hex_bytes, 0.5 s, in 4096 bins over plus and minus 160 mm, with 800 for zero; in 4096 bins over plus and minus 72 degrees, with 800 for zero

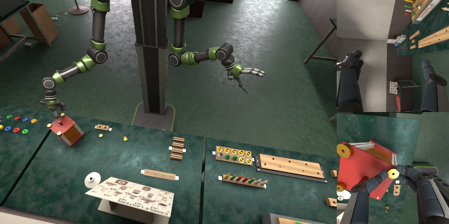R -701 991 675, 1 100 0, 2 0 100, 16, tips 0 -18 145, 12 15 146, -12 16 146. L 485 664 679, 78 14 -61, -11 99 9, 126, tips 0 75 145, 12 -74 147, -12 -74 147. Base. Camera 1176, 2 81 58, 100 -3 0

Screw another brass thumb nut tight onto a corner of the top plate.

7F48087E17F48014E6D5C80075E82D80087681D80087481F800800800800800800000800800800800800800800800800800800800
